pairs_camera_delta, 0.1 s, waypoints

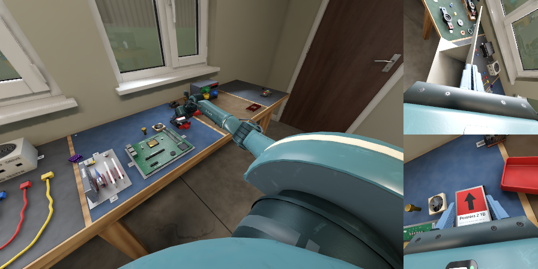R -136 -105 805, -54 26 80, 73 -32 60, 69. L -550 199 -211, -68 29 68, -2 -93 38, 2. Base. Head -42 38. Camera 463, 0 -79 -62

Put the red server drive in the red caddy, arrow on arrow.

R: position x=-5 y=+1 z=+8 rotation rx=-1.5 ry=+0.3 rz=-0.4 grip=-9 | L: position x=+0 y=-1 z=-1 rotation rx=+0.3 ry=+0.0 rz=+0.0 grip=-2 | base forward=+0 left=+0 turn_left=+0.0 | head pan=+0.4 tilt=+0.0
